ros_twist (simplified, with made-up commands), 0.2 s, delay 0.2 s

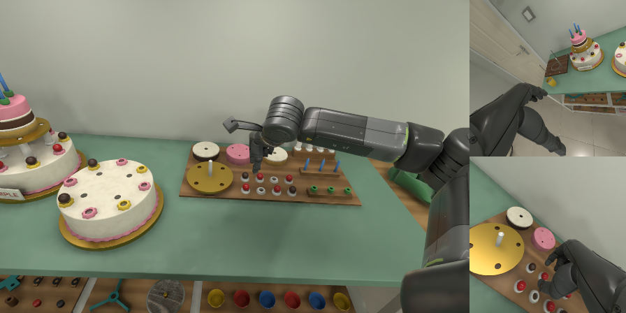R 506 -410 81, 0 1 -100, 87 -49 0, 18, tips 15 24 124, 16 70 126, 6 44 74, -10 40 66, -21 39 60. L 462 372 356, 0 0 -100, -100 0 0, 96, tips 15 12 123, 21 -106 124, 4 -106 125, -13 -107 122, -28 -104 102. Base. Head -35 30. Camera 139 -52 476, 63 -50 -59, -57 -82 8

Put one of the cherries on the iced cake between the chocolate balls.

right_twist: {linear: {x: -0.002, y: -0.010, z: -0.030}, angular: {x: 0.00, y: 0.00, z: 0.00}}
right_gripper: {position: 0.018}
right_thumb: {thumb_x: 0.000, thumb_y: 0.000, thumb_z: 0.000}
right_index: {index_x: 0.000, index_y: 0.000, index_z: 0.000}
right_middle: {middle_x: 0.000, middle_y: 0.000, middle_z: 0.000}
right_ring: {ring_x: 0.000, ring_y: 0.000, ring_z: 0.000}
right_little: {little_x: 0.000, little_y: 0.000, little_z: 0.000}
left_twist: {linear: {x: 0.002, y: 0.001, z: -0.001}, angular: {x: 0.00, y: 0.00, z: 0.00}}
left_gripper: {position: 0.096}
left_thumb: {thumb_x: 0.000, thumb_y: 0.000, thumb_z: 0.000}
left_index: {index_x: 0.000, index_y: 0.000, index_z: 0.000}
left_middle: {middle_x: 0.000, middle_y: 0.000, middle_z: 0.000}
left_ring: {ring_x: 0.000, ring_y: 0.000, ring_z: 0.000}
left_little: {little_x: 0.000, little_y: 0.000, little_z: 0.000}
cmd_vel: {linear: {x: 0.000, y: 0.000}, angular: {z: 0.00}}
head: {pan: 0.00, tilt: 0.00}
